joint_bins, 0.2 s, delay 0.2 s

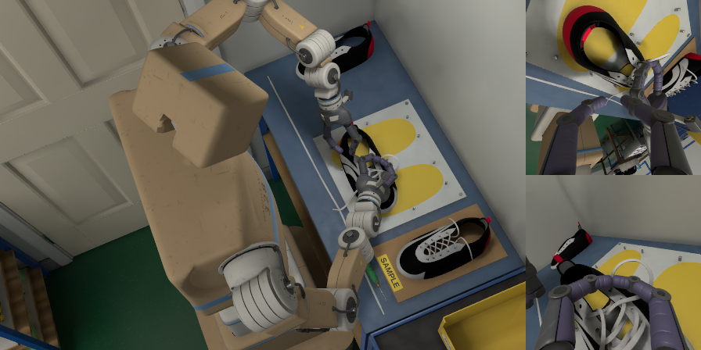R joints 22 6 -63 64 1 0 138, 445 75 81, 59 74 -32, 64 -67 -38, 0, tips 0 -8 130, 0 5 132. L joints 72 37 -99 101 -46 -4 -83, 361 120 123, 3 -50 -87, 64 -66 40, 20, tips 0 19 146, 0 -18 146. Torso joints 621. Base. Camera 51 -580 1660, 5 43 -90, 92 -37 -12

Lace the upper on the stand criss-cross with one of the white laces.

128 128 128 128 128 128 128 0 128 128 128 128 128 128 132 118 120 136 126 102 107 41 128 128 128 128 128 128 128 128 128 128
